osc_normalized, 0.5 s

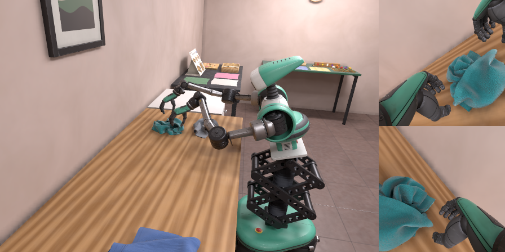R 769 -175 874, 0 1 -100, 94 35 0, 44, tips 15 17 124, 21 76 126, 4 76 125, -12 78 121, -28 79 110. L 651 25 879, 14 5 -99, -96 -22 -15, 40, tips 15 -19 125, 21 -74 126, 4 -74 125, -12 -75 122, -27 -76 109. Base. Camera 261 1580 1540, 18 -90 -39, -98 -21 3

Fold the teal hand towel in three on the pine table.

[-0.003, 0.027, -0.137, -0.002, 0.002, 0.093, 0.08, 0.000, 0.000, 0.000, 0.000, 0.000, 0.000, 0.000, 0.000, 0.000, 0.000, 0.000, 0.000, 0.000, 0.000, 0.000, 0.015, -0.036, -0.130, 0.008, -0.097, 0.303, 0.17, 0.000, 0.000, 0.000, 0.000, 0.000, 0.000, 0.000, 0.000, 0.000, 0.000, 0.000, 0.000, 0.000, 0.000, 0.000, 0.000, 0.000, 0.000]
